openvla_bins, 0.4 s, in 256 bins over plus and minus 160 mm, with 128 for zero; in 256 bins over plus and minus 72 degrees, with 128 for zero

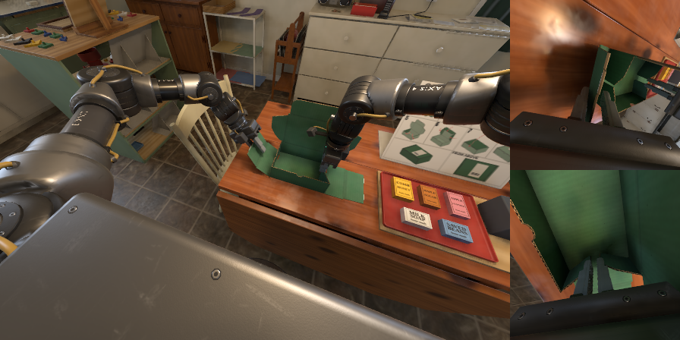R 254 -9 633, 0 58 81, 37 -76 54, 9. L 19 -80 678, 58 63 51, 74 -14 -66, 22. Base. Head 20 55. Camera 1319, 0 -58 -81

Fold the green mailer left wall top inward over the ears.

128 128 128 128 128 128 22 154 125 107 137 109 142 51 128 128 128 128 128
